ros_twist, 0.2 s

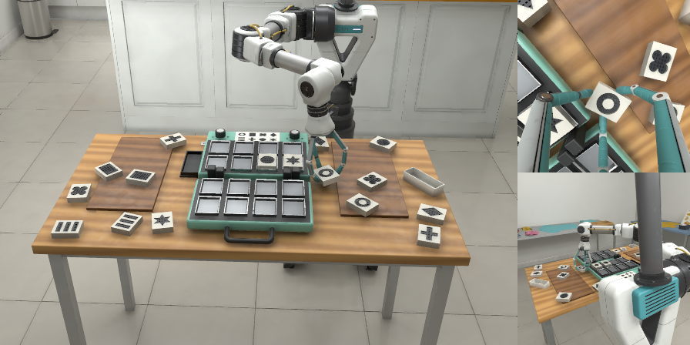R 745 -100 41, -1 15 -99, 91 41 5, 55, tips 0 -30 198, 32 16 199, -32 17 199. Base. Camera 2240 -231 976, -85 -4 -53, -5 100 0

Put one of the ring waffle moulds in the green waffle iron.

twist: {linear: {x: -0.053, y: -0.128, z: 0.157}, angular: {x: -0.07, y: 0.04, z: -0.24}}
gripper: {position: 0.040}
thumb: {thumb_x: 0.000, thumb_y: 0.000, thumb_z: 0.000}
index: {index_x: -0.006, index_y: 0.004, index_z: 0.002}
middle: {middle_x: 0.004, middle_y: 0.007, middle_z: 0.003}
cmd_vel: {linear: {x: 0.000, y: 0.000}, angular: {z: 0.00}}
